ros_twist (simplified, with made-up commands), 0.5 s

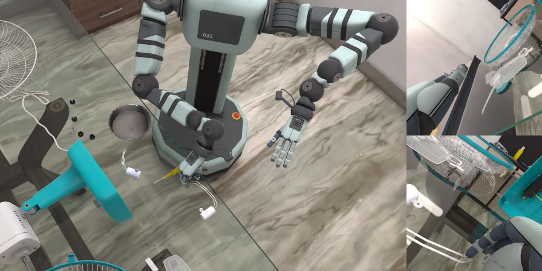R 581 -11 16, 27 11 -96, 68 -72 11, 12, tips 13 22 105, 13 57 105, 6 36 62, -8 34 55. L 512 235 202, 38 -9 -92, -87 30 -39, 25, tips 47 -87 62, 22 -120 81, 4 -129 86, -15 -122 82. Camera 1059 -27 1133, -51 3 -86, -13 99 11

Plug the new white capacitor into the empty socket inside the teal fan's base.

right_twist: {linear: {x: 0.005, y: -0.002, z: -0.002}, angular: {x: -0.05, y: 0.03, z: -0.24}}
right_gripper: {position: 0.007}
right_thumb: {thumb_x: 0.000, thumb_y: 0.008, thumb_z: 0.000}
right_index: {index_x: 0.001, index_y: -0.005, index_z: 0.001}
right_middle: {middle_x: -0.002, middle_y: 0.000, middle_z: 0.000}
right_ring: {ring_x: 0.000, ring_y: 0.000, ring_z: 0.002}
left_twist: {linear: {x: 0.000, y: 0.000, z: 0.000}, angular: {x: 0.00, y: 0.00, z: 0.00}}
left_gripper: {position: 0.024}
left_thumb: {thumb_x: 0.000, thumb_y: 0.000, thumb_z: 0.000}
left_index: {index_x: 0.000, index_y: 0.000, index_z: 0.000}
left_middle: {middle_x: 0.000, middle_y: 0.000, middle_z: 0.000}
left_ring: {ring_x: 0.000, ring_y: 0.000, ring_z: 0.000}
